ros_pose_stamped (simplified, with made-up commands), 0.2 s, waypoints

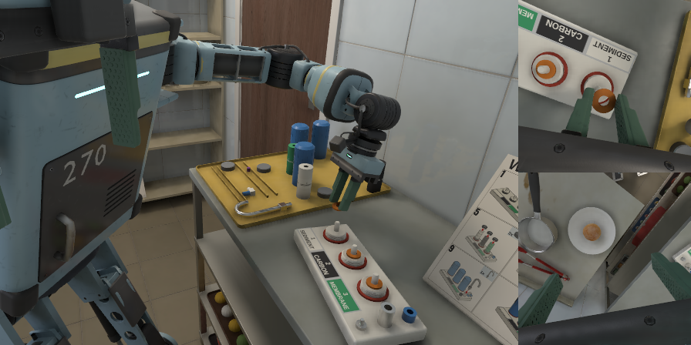R 320 -291 431, 0 0 -100, 0 100 0, 110. L 476 266 121, -22 -17 -96, -64 77 1, 27. Base. Camera 500 -466 536, -25 86 -44, 95 30 4
right_pose: {position: {x: 0.3199, y: -0.2908, z: 0.4310}, orientation: {x: 0.000, y: -1.000, z: 0.000, w: 0.000}}
right_gripper: {position: 0.1100}
left_pose: {position: {x: 0.4757, y: 0.2656, z: 0.1214}, orientation: {x: 0.339, y: -0.931, z: 0.041, w: 0.131}}
left_gripper: {position: 0.0272}
base: {forward: 0.0000, left: 0.0000, turn_left: 0.000}

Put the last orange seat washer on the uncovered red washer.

right_pose: {position: {x: 0.3198, y: -0.2904, z: 0.4312}, orientation: {x: 0.000, y: -1.000, z: -0.001, w: 0.000}}
left_pose: {position: {x: 0.4781, y: 0.2590, z: 0.0974}, orientation: {x: 0.339, y: -0.931, z: 0.043, w: 0.129}}
left_gripper: {position: 0.0233}
base: {forward: -0.0001, left: 0.0000, turn_left: 0.000}
